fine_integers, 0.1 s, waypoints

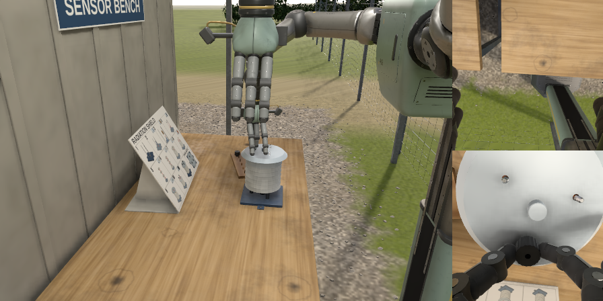R 491 -184 206, 0 4 -100, -33 94 4, 18, tips 0 -19 144, 23 80 144, 0 17 146, -23 82 144. L 448 353 496, 0 0 -100, 0 -100 0, 126, tips 0 76 145, 23 -74 147, 0 -74 147, -23 -74 147. Base. Camera 396 996 660, 15 -91 -38, -99 -16 0
49076,-18395,20644,-5166,30917,647,1774,0,-1863,14447,2303,8047,14365,0,1681,14604,-2303,8178,14357,44848,35285,49624,31374,-17,-26,12610,0,7573,14487,2303,-7402,14656,0,-7403,14656,-2303,-7403,14656,0,0,0

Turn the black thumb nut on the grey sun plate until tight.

49061,-18456,20707,2236,31152,639,295,0,590,13269,2303,7851,14467,0,-1920,12545,-2303,7970,14415,44818,35337,49570,31422,-1,-18,12610,0,7573,14486,2303,-7402,14656,0,-7402,14656,-2303,-7403,14656,10,68,2
